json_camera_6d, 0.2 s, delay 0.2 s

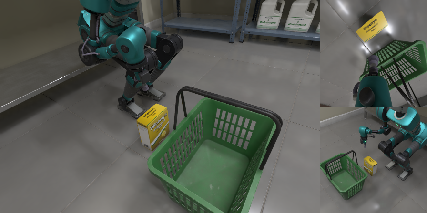R -53 -66 661, 20 68 71, 82 -51 26, 40. Camera 705, -9 -78 -62
{"arm": {"position": [-0.053, -0.066, 0.661], "rotation": [-0.537, -0.531, 0.656, 0.821, -0.509, 0.260], "gripper": 0.040}}

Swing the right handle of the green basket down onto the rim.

{"arm": {"position": [-0.032, -0.062, 0.643], "rotation": [-0.285, -0.605, 0.744, 0.896, -0.444, -0.018], "gripper": 0.040}}
